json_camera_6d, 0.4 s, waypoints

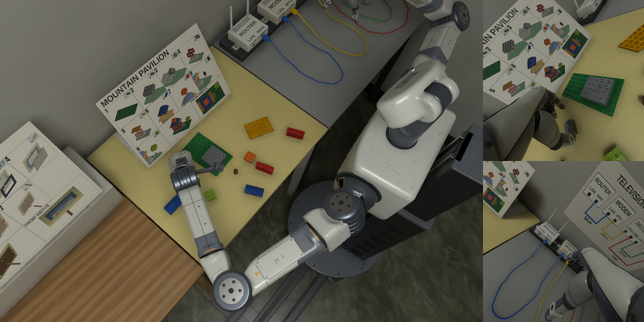R 333 -501 1290, 0 39 92, -83 -51 21, 96, tips 15 -12 123, 21 106 124, 4 106 125, -13 107 122, -28 104 102. L -174 32 1282, 0 38 92, 32 88 -36, 33, tips 15 -13 124, 15 -79 125, 6 -43 74, -10 -41 66, -22 -38 59. Base. Camera 1252, 0 -39 -92
{"right": {"position": [0.333, -0.501, 1.290], "rotation": [-0.555, 0.766, -0.323, -0.832, -0.514, 0.211], "gripper": 0.096, "thumb": [0.015, -0.012, 0.123], "index": [0.021, 0.106, 0.124], "middle": [0.004, 0.106, 0.125], "ring": [-0.013, 0.107, 0.122], "little": [-0.028, 0.104, 0.102]}, "left": {"position": [-0.174, 0.032, 1.282], "rotation": [0.947, -0.296, 0.123, 0.321, 0.875, -0.363], "gripper": 0.033, "thumb": [0.015, -0.013, 0.124], "index": [0.015, -0.079, 0.125], "middle": [0.006, -0.043, 0.074], "ring": [-0.010, -0.041, 0.066], "little": [-0.022, -0.038, 0.059]}, "base": [0.000, 0.000, 0.000]}

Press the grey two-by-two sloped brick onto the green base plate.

{"right": {"position": [0.333, -0.501, 1.290], "rotation": [-0.555, 0.767, -0.322, -0.832, -0.513, 0.211], "gripper": 0.096, "thumb": [0.015, -0.012, 0.123], "index": [0.021, 0.106, 0.124], "middle": [0.004, 0.106, 0.125], "ring": [-0.013, 0.107, 0.122], "little": [-0.028, 0.104, 0.102]}, "left": {"position": [-0.189, 0.048, 1.289], "rotation": [0.983, -0.169, 0.075, 0.185, 0.908, -0.375], "gripper": 0.031, "thumb": [0.015, -0.015, 0.124], "index": [0.015, -0.079, 0.125], "middle": [0.006, -0.043, 0.075], "ring": [-0.010, -0.040, 0.066], "little": [-0.021, -0.039, 0.059]}, "base": [0.000, 0.000, 0.000]}
